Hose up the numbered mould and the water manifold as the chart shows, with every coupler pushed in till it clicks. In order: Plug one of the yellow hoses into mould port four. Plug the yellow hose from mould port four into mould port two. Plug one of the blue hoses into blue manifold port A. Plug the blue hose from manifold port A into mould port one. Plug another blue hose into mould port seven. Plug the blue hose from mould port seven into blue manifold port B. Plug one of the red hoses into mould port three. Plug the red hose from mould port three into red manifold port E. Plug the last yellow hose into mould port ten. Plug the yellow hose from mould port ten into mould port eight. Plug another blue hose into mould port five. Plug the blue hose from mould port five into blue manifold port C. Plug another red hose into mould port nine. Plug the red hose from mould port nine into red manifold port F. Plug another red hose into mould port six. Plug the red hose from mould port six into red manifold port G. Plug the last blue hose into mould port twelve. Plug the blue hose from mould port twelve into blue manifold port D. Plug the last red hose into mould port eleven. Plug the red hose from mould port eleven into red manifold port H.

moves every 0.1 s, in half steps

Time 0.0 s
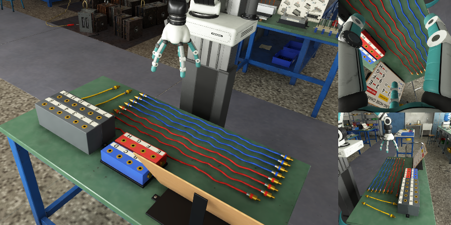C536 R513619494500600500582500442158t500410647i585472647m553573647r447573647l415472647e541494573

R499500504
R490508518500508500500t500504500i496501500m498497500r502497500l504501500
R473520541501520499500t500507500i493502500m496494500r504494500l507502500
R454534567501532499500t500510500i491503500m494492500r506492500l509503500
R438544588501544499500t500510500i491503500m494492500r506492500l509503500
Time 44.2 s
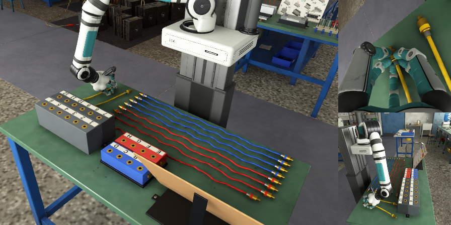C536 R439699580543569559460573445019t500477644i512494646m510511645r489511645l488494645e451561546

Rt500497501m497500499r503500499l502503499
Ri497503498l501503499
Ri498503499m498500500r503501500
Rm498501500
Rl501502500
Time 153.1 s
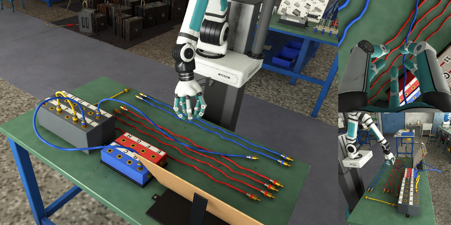C536 R537672484520595475428496431042t500471646i528491647m517524646r483523647l472491647e551531557

R598518457518540493500
R595518457518542493500
R597520459518542493500
R597520456517540495500
R598520458518542496500
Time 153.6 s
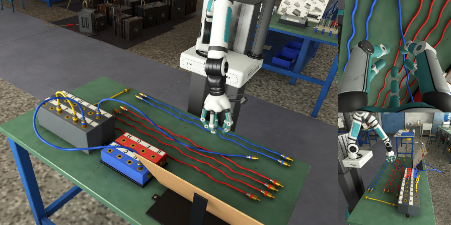C536 R563678472516598485407510463042t500471646i528491647m517524646r483523647l472491647e559535544

R598520458518544496500
R602520456517544497500
R607526455518546499500
R597534459517542500500
R564544474511530500500
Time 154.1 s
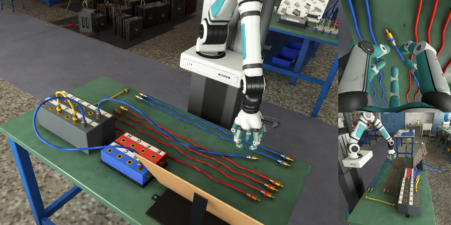C536 R590685460512599497401512505042t500471646i528491647m517524646r483523647l472491647e572544528

R530540488504516499500
R509522497
hold
hold
hold
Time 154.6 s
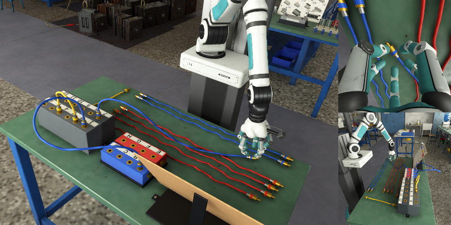C536 R594690458513599498402513512042t500471646i528491647m517524646r483523647l472491647e574548524

hold
hold
R497498503
hold
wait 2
R501520510501502501500
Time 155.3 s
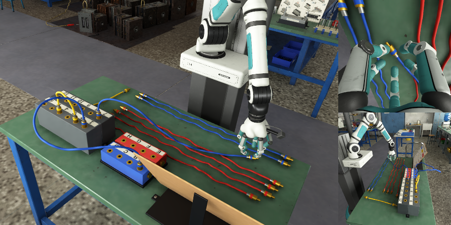C536 R594690458513599498402513513042t500471646i528491647m517524646r483523647l472491647e574548524

R503540514
R503536511
R501520507
R501512504
R500512503
